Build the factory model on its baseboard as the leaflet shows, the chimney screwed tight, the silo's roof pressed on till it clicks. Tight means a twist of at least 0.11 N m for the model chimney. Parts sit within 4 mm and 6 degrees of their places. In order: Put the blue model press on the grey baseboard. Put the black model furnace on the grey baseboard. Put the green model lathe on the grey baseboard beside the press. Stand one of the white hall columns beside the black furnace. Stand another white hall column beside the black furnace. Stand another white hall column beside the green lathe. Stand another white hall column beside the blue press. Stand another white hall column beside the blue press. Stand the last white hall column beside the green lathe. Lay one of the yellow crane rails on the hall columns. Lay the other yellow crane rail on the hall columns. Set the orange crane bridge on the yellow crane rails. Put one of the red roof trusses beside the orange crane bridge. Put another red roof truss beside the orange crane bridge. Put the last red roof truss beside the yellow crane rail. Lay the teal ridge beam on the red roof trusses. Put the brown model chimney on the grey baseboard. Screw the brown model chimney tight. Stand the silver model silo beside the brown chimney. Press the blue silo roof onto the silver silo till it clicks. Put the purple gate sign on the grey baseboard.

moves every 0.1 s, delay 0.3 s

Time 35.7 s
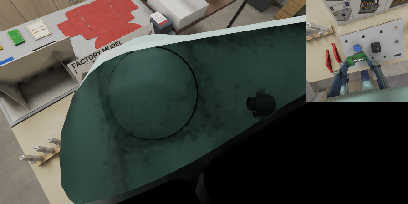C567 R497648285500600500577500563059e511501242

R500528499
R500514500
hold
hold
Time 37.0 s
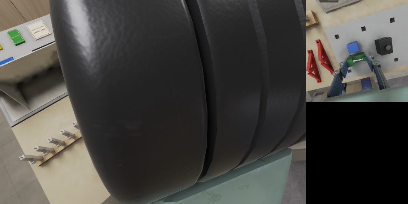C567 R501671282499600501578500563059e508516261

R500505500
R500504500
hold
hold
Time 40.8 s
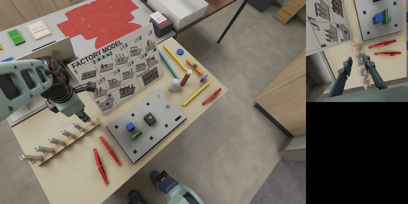C567 R449645297500600500564500423038e475515238

R500512500
hold
R500500500
R501500500500500500462
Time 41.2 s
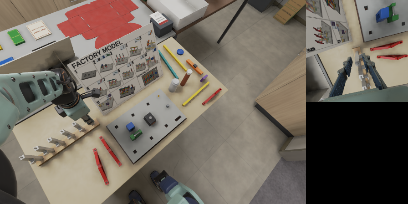C567 R449657297500600500564500423038e472521242

hold
hold
hold
hold
hold
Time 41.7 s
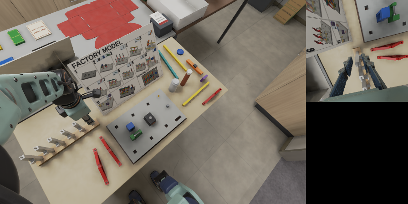C567 R449657297500600500564500423030e472522243

R500498500
R500491500
R500482500
R500478500
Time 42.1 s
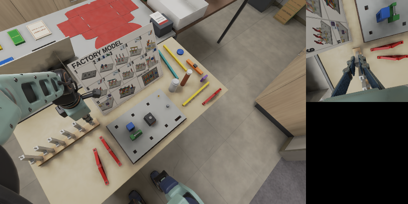C567 R449657297500600500564500423013e472522243

R500480500
R499487500
hold
hold
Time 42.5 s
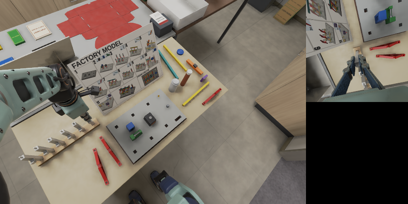C567 R449650297500600500564500423013e474518240

hold
R510500504
R522499509
R537498516
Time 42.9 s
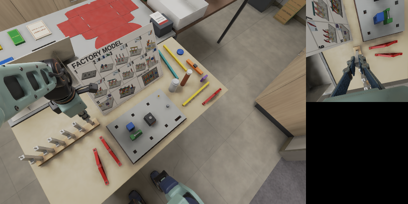C567 R449647297500600500564500423013e475517239

R550497520
R557498523
R558497524500501500500
R558497524
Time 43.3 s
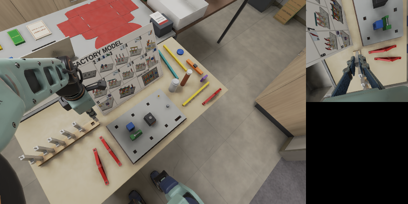C567 R458647301500600500564500423013e479515242

R559497524
R559497525
R558498524501501499500
R556498523
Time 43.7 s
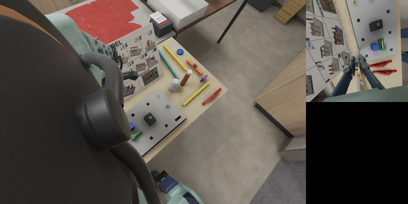C567 R482646311499600499564500423013e490514250

R553499522
R537506515
R518513507
R505510502
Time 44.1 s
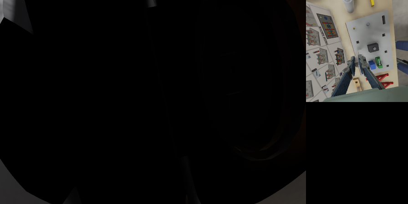C567 R508645321500600500563500422013e502515258

hold
hold
hold
hold
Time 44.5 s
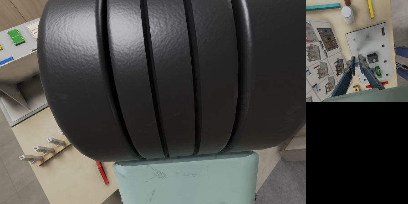C567 R518648325500600500563500422013e506518263

R497504498500501501500
R494508496
R495508497
R498506499
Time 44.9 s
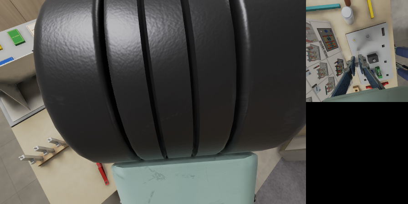C567 R518648325500600500563500422013e506518263

R500505500
R500506500
R500509500
R500511500
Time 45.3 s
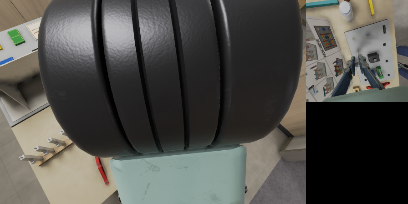C567 R517651324499600500562501422013e506519263

R500510500
R500506500
hold
hold
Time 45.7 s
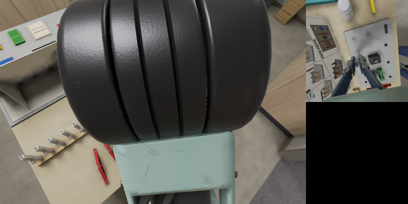C567 R516656324499600500562500422013e506521265

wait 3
R500501500500500500514
R500501500500500500511
hold
hold
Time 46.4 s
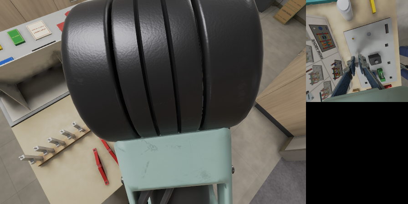C567 R516656324499600500562501422013e506522266

R500494500
R500484500
R497470499500500500514
R493455497
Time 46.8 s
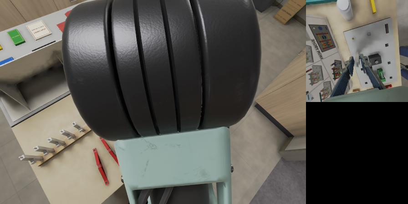C567 R516657324499600500562501422024e506522266

R479457491
R460477482
R445494476
R441499474
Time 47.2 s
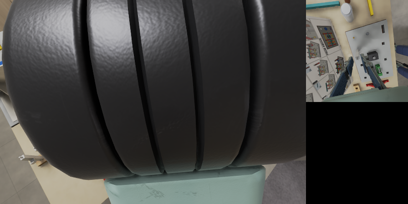C567 R515644324499600501562501422035e506515259

R442499474
R443500474499500500500
R443500474
R441500474
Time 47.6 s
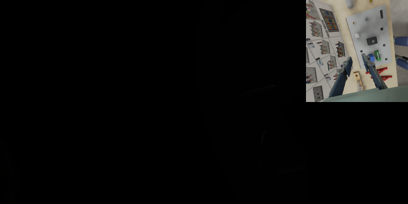C567 R494638314499600501562501422038e497509249

R442500474
R442500473
R443500474
R444500474
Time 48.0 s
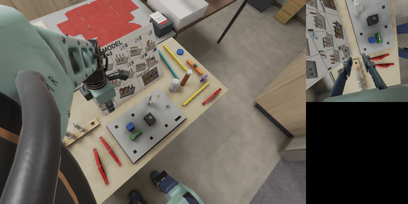C567 R469638303500600500562500422038e487509240

R455504479
R473512488
R490513496
R498507500
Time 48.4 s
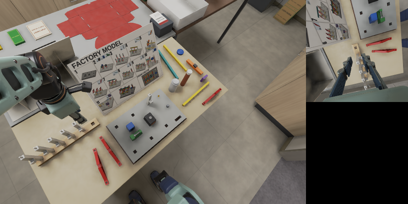C567 R445638292500600500562500422038e477511233

R500501500
hold
hold
hold
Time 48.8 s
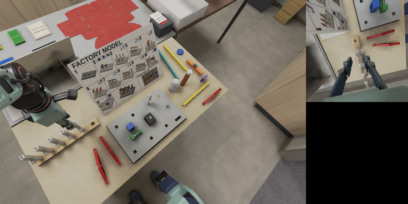C567 R437642288500600500562500422038e473515232

R504507501500499500500
R507515502500497499500
R506524502
R502528500
R500527499
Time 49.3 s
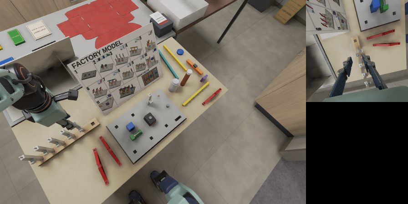C567 R438643288499600500563500422038e473515233

R500521500
R500511500
R500503500
hold
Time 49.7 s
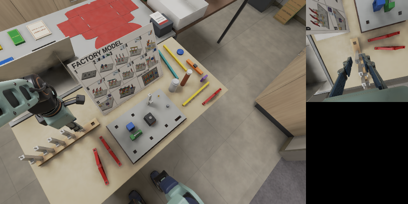C567 R439654289501600500564500424038e469520237

R500500500500500500462
hold
hold
hold
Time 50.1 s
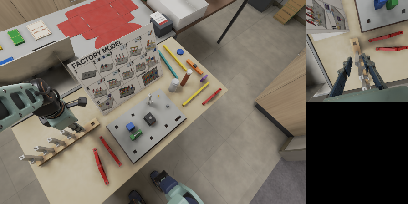C567 R439657289500600500564500423038e468522238

hold
hold
R500498500
R500491500
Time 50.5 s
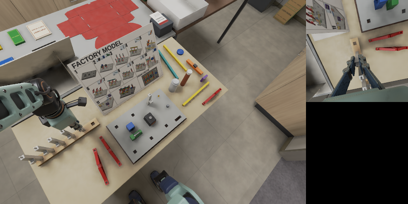C567 R439657289500600500564500423013e468522238

R500482500
R500478500
R500479499
R500487500
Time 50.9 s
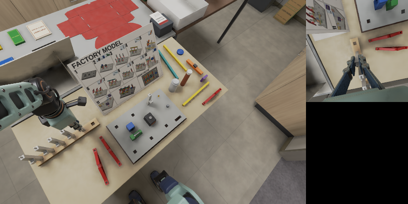C567 R439655289500600500564500423013e469521237

hold
hold
hold
R501490500500499500500
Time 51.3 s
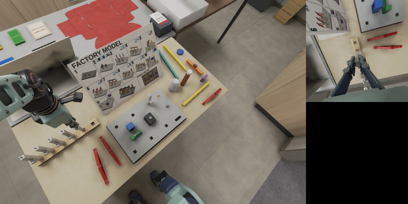C567 R439647289500600500564500423013e471517234

R504480500500496500500
R516472501500486500500
R529472501500474500500
R538482502499466500500
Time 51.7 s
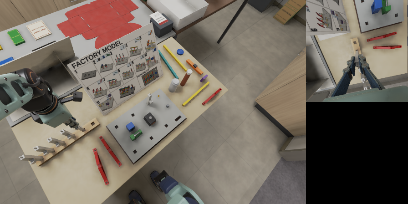C567 R439646289500600500565500424013e472516234

R542494503499463500500
R543500503500462500500
R544500502500461500500
R544500502500461499500
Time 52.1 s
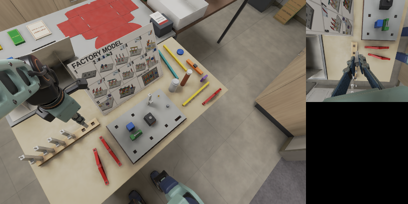C567 R450635289500600500587500451013e483507233

R543500502500461499500
R543500502500461499500
R543500502500461500500
R543500502500460500500
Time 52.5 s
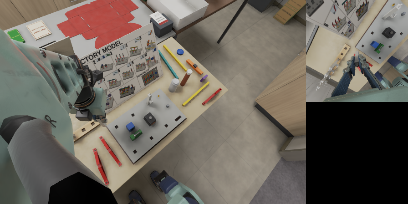C567 R469635290500600500600500507013e496502236

R543500503500460499500
R544500502500461499500
R544500502500461499500
R543499502500461499500
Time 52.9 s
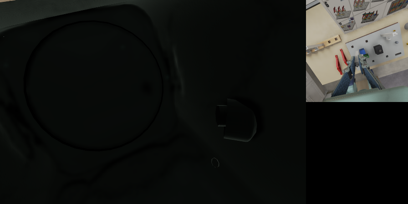C567 R488635291500600500579500561013e508499237

R543500502500461499500
R543500502500461500500
R544500502500461499500
R543501501500461499500
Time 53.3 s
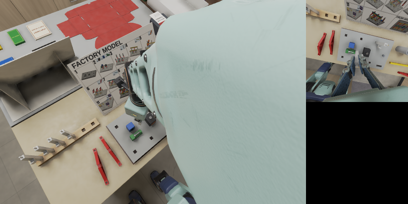C567 R507635292500600500531500595013e519498238

R542504501500462499500
R537517502500466499500
R530531502500473499500
R517532501500485499500
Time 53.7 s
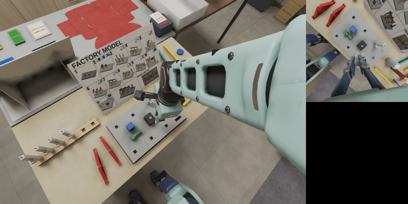C567 R526635293501600500473500596013e530497238

R506525500500494500500
R500513499
hold
R500500500
